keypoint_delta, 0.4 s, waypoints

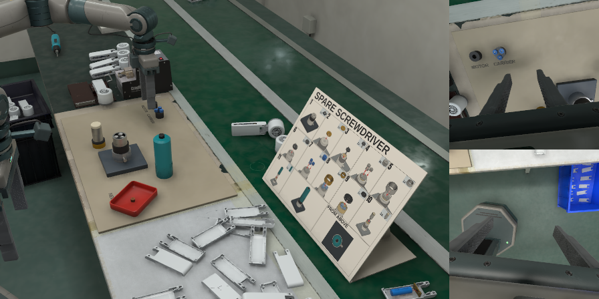R -386 660 715, 0 100 0, 19 0 -98, 128. L -237 787 1437, -1 100 -1, 40 -1 -92, 54. Base. Camera 897, 0 56 83, 100 0 0

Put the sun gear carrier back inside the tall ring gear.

R500500500500500500500500500 L521548571501500502501499502 B500500500
